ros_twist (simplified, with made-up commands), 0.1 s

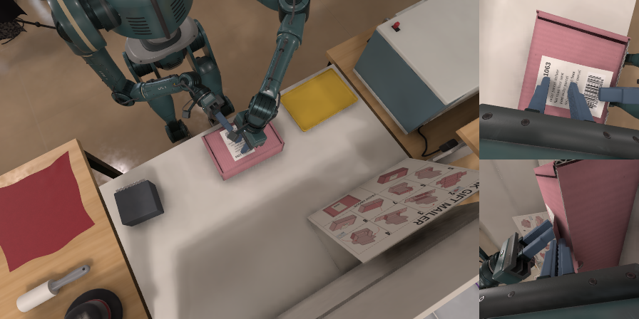R 466 40 953, 95 19 -25, -26 2 -97, 2. L 541 46 956, -1 -35 -94, -100 1 1, 31. Base. Camera 845 -88 1826, -29 11 -95, 48 87 -4

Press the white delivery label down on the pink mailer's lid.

right_twist: {linear: {x: -0.007, y: 0.003, z: 0.013}, angular: {x: -0.01, y: 0.03, z: -0.01}}
right_gripper: {position: 0.015}
left_twist: {linear: {x: 0.000, y: 0.000, z: 0.000}, angular: {x: 0.00, y: 0.00, z: 0.00}}
left_gripper: {position: 0.030}
cmd_vel: {linear: {x: 0.000, y: 0.000}, angular: {z: 0.00}}
